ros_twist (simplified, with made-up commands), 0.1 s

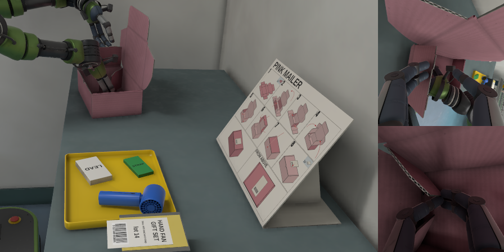R 521 104 20, 43 28 -86, 17 -96 -23, 0, tips 0 -4 138, 12 8 142, -12 5 141. L 524 134 190, 40 -47 -79, 17 -81 56, 45, tips 0 31 146, 12 -30 147, -12 -32 147. Base. Camera 294 -1364 584, 32 85 -43, 94 -32 9

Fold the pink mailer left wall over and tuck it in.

right_twist: {linear: {x: 0.009, y: -0.024, z: 0.004}, angular: {x: 0.34, y: 0.31, z: -0.03}}
right_gripper: {position: 0.000}
right_thumb: {thumb_x: 0.000, thumb_y: 0.000, thumb_z: 0.000}
right_index: {index_x: 0.000, index_y: 0.009, index_z: 0.006}
right_middle: {middle_x: 0.000, middle_y: 0.020, middle_z: 0.008}
left_twist: {linear: {x: -0.017, y: 0.153, z: -0.011}, angular: {x: -0.31, y: -0.09, z: 0.07}}
left_gripper: {position: 0.045}
left_thumb: {thumb_x: 0.000, thumb_y: 0.000, thumb_z: 0.000}
left_index: {index_x: 0.000, index_y: 0.000, index_z: 0.000}
left_middle: {middle_x: 0.000, middle_y: 0.013, middle_z: -0.001}
cmd_vel: {linear: {x: 0.000, y: 0.000}, angular: {z: 0.00}}
